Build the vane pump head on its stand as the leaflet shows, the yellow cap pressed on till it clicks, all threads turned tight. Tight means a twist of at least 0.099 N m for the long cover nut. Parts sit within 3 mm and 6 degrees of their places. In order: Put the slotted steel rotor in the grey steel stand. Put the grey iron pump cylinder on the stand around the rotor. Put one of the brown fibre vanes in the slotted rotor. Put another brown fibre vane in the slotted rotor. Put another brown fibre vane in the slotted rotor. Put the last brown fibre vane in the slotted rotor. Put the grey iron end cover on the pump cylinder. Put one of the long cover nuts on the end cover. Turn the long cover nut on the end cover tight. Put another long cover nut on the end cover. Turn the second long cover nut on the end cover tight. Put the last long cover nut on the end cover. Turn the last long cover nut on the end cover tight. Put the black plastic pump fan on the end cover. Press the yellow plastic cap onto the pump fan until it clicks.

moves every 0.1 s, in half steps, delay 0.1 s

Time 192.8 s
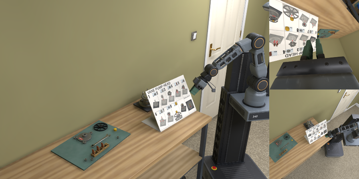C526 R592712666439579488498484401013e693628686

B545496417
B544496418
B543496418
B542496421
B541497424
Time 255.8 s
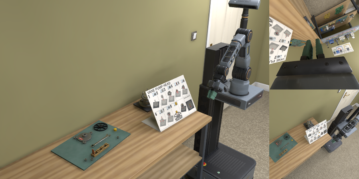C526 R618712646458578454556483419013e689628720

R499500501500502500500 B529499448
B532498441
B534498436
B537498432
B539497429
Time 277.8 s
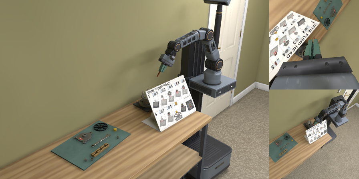C526 R542682691453579461420443482003e631636764

hold
hold
hold
R500486503 B500500500
R496476507501502499500
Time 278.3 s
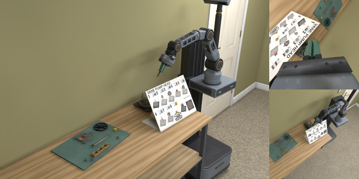C526 R542682691453579461420443481003e631636764

R489488520504506493500
R483518534508508486500
R472556551511512480500
R464586568514516474500
R460604575515518470500
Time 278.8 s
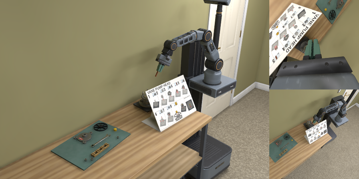C526 R537687700460587470412454484003e627637764

R461606577517518469500
R461604577518518470500
R461604577518520470500
R461606577517520472500
R463604575517518472500
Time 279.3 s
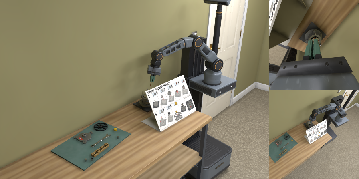C526 R526718723486599491401486498003e608652763

R468602564515514476500
R476598547511512483500
R488578527506508491500
R496552513
R500526503500500500500
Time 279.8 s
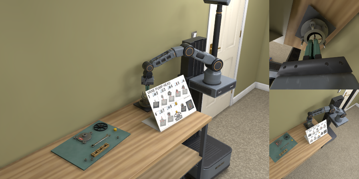C526 R520740734500600500400500506003e597666763

hold
hold
hold
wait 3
R500502500501500499500
R500506497
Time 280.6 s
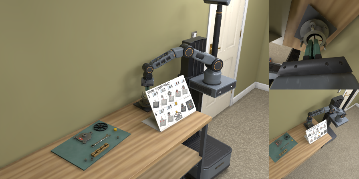C526 R520742734500600500400500506003e596667763

R500510497501502499500
R499510499501502499500
R499512499
R500512500
R500512500
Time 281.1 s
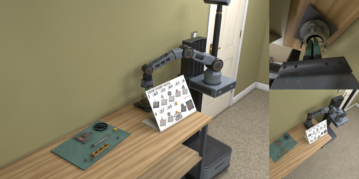C526 R520745733501600501400501507003e595670762

R500510500
R500512500
R500512500
R500510500
R500510500
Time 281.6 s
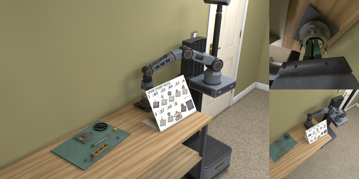C526 R520748733501600501400501507003e594671762

R500512500
R501512501
R500512500
R500510500
R500510500
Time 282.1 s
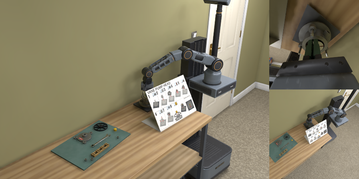C526 R520751733501600501400501507003e594672762

R500510500
R500512500
R501512501
R501512504
hold
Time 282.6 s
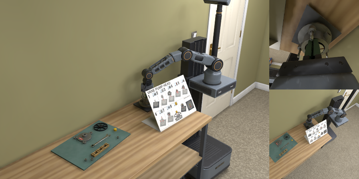C526 R520754733501600501400501507003e593673762

R500502500
hold
R500500500
R500500500500500500510
hold
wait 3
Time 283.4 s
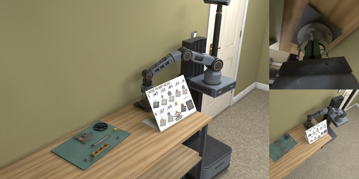C526 R520755734501600501400501507003e593674762

hold
hold
hold
R500480500
R500456500
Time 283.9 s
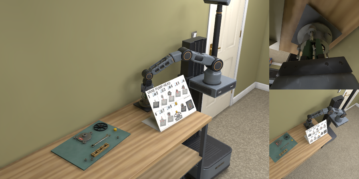C526 R520755734501600501400501507013e593674762

R501426496499502501500
R504406490496504501500
R505396472484512504500
R508394452475520509500
R512398431466526512500
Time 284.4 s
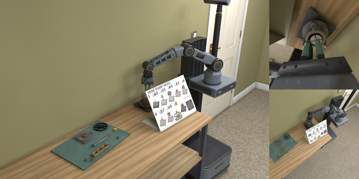C526 R521735731499600496401500511013e598664763

R516402415459532516500
R515404408455536517500
R513402409454536516500
R512406414455534515500
R512414422459530516500
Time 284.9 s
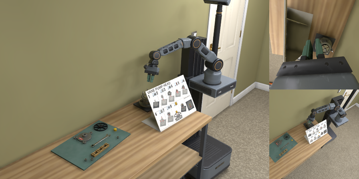C526 R524708709479591463409496541013e610649764

R511436440469522512500
R507458462479516507500
R501480482490508504500
hold
hold
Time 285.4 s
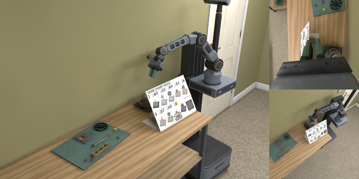C526 R526693695463577448419500559013e618643763

hold
B503500500
B511500499
B522500497
B533500496
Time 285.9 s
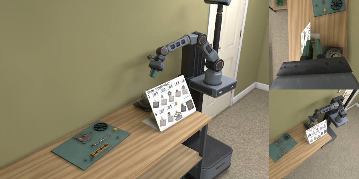C526 R528693693463577448419500558013e619643762

B544500495
B553500494
B559499492
B563499492
B565499493
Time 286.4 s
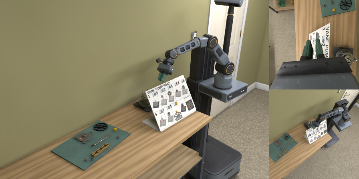C526 R542693675461577449420500560013e633643743

B566500494
B564500494
B559500493
B552499493
B543500494
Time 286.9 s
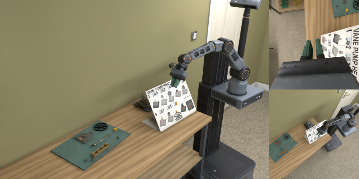C526 R561693651460577450422500562013e653643717

B533500498
B522500499
B511500498
B504500497
B504500492
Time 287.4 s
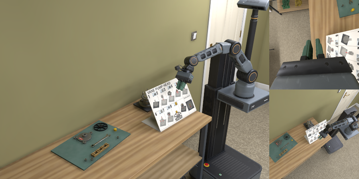C526 R567693642459577451423500563013e662643705

B507500484
B512500476
R500498500 B516499469
B519499463
R499500502 B522499457
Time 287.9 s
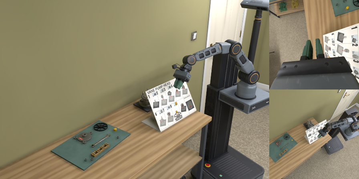C526 R562693649455577455429500570013e663643703

B526499452
B529498445
B532498439
B534498435
R500500500 B536498432
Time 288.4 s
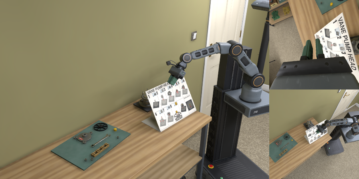C526 R555693665447577464443500582013e664644698

B539497427
R499500502500502500500 B541497423
B542497421
B542496420
B543496417
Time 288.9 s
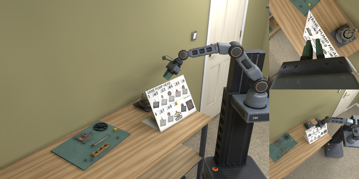C526 R549693689439577481470500595013e664643691

B544496417
B545496418
B544496418
B543496419
B543496420
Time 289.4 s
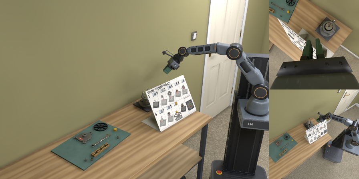C526 R552693717436577501501500600013e661643683

B542496422
R499500498 B540497426
B538497430
B536497432
B534497435
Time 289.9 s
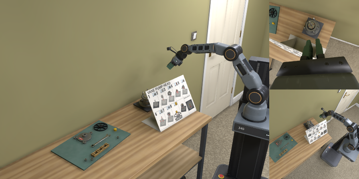C526 R563693742439577521532500595013e655643675

R500500500 B531497442
B528498448
B525498455
B522498460
R499500498 B519498466
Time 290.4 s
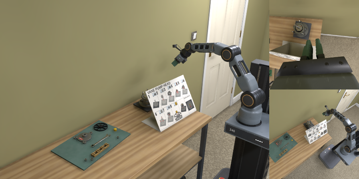C526 R573693755444577532549500587013e652643672

B515499473
B511499480
B508499486
R500500500500498500500 B504499491
B502499497
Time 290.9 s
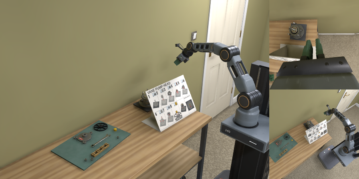C526 R578693760447577536556500583013e649643670

R500500500 B506499498
B513499499
B520499502
B527499507
B534500510
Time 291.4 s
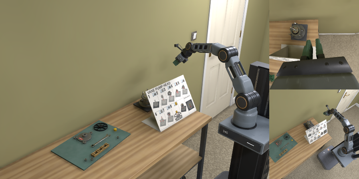C526 R575693757447577536557500582013e645643668

B540500512
B546501513
B551501513
B556501512
B561501511
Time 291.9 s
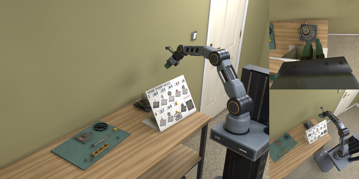C526 R555693740447577536556500583013e628643652

B565502511
B568502511
B570502508
B571502507
B573502507
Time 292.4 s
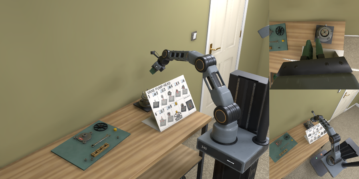C526 R525693713446577534554500584013e601643628

B573502505
B573502504
B572502503
B570502502
B567502501
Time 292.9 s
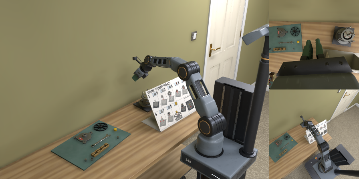C526 R493693683445577533552500586013e571643600

B564501501
B561501500
B557501501
B552501502
B546501501
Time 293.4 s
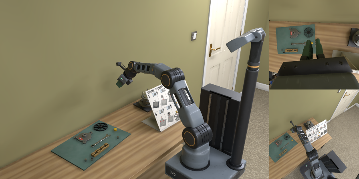C526 R468693658445577532550500586013e547643576

B540501501
B534501500
B527501499
B521501498
B514501498
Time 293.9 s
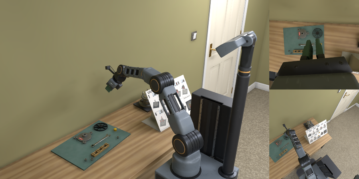C526 R453693643445577532550500587013e530643559

B507501498
hold
hold
hold
hold
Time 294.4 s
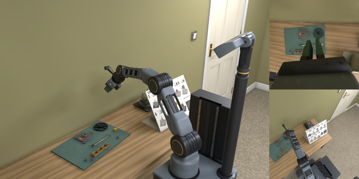C526 R453693643445577532550500586013e529643558

hold
hold
hold
hold
hold
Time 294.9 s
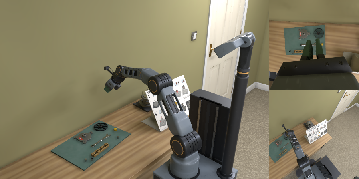C526 R452693642445577532550500587013e529643558

R499486498 B500500500
R495476497
R484488493500498500500
R473516489501494502537
R456556485501492502500
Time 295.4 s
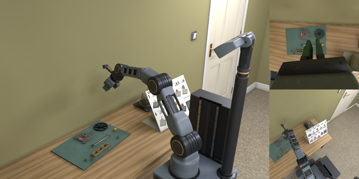C526 R449692641444577531548500588013e528644558

R444586479501490502500
R437604475500490503500
R437608475501490504500
R437608475503488503500
R434608474503488503500
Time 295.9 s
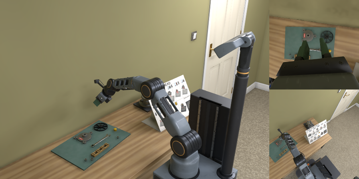C526 R434715635440575527541500591039e520651561

R434610474500488503500
R436610473500488503500
R441604476503490503500
R452596480503492503500
R471574488
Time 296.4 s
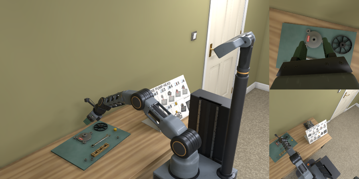C526 R417747628436574520530500595050e505673566

R489550496
R497524500
hold
hold
hold
hold
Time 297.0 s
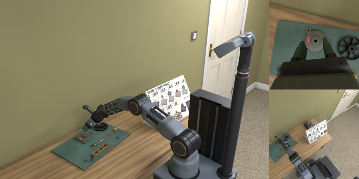C526 R415754627435573520530500595050e503677567

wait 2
R490520503
R480540507500498500500
R472556507
R472556507
R481550505
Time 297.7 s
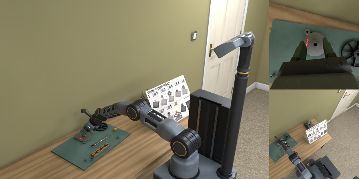C526 R411762629435573520529500596050e501686568

R488536505
R494518502
R497506500
hold
R500502500500500500460
R500500500500500500460
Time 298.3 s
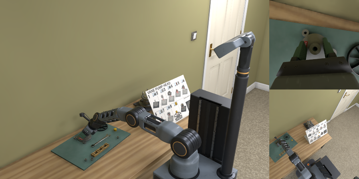C526 R408769629435573520529500596050e499697569

R500500500500500500460
hold
R502500499500500500460
R502500499500500500465
hold
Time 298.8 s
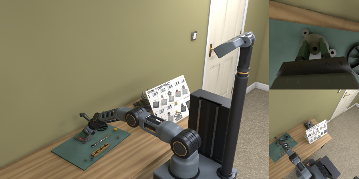C526 R408769630435573520529500596032e499697569

R500500500
hold
hold
R500476500
R501448502
R507404505
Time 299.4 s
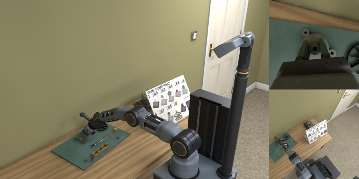C526 R408767629435574520529500596031e499696569

R522378505501498502500
R540366511500494503500
R558370514498492501500
R569374520500490500500
R574374519500490500500
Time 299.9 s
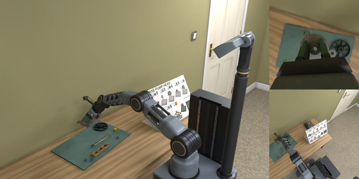C526 R420733633434573516524500597031e509668568

R574374519500490500500
R575374518501490502500
R576376520501490502500
R575378521500490500500
R571380519500490500500
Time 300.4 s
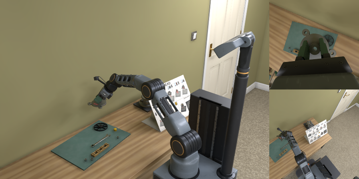C526 R440701638433573510515500599031e523652565

R567388517501490502500
R553412513
R536440509500496500500
R515470503
hold
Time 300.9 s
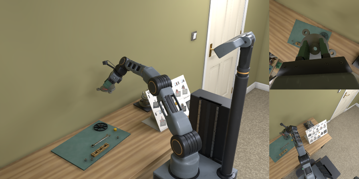C526 R451682641432573506509500600031e529649565

R502494499
hold
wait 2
B498500500
B494500500
B488500499
